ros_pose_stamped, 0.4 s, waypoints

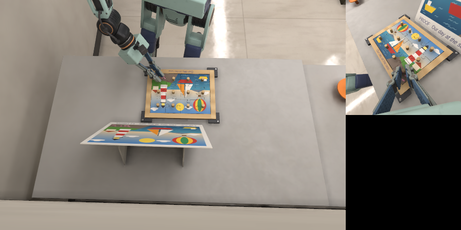R 349 75 41, 3 57 -82, 100 -4 0, 15. Base. Camera 775 331 895, -32 -15 -94, -39 92 -1
pose: {position: {x: 0.3492, y: 0.0749, z: 0.0411}, orientation: {x: -0.687, y: -0.662, z: -0.217, w: 0.206}}
gripper: {position: 0.0147}
base: {forward: 0.0000, left: 0.0000, turn_left: 0.000}

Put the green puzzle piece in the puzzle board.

pose: {position: {x: 0.3492, y: 0.0748, z: 0.0411}, orientation: {x: -0.688, y: -0.661, z: -0.218, w: 0.206}}
gripper: {position: 0.0297}
base: {forward: 0.0000, left: 0.0002, turn_left: 0.000}
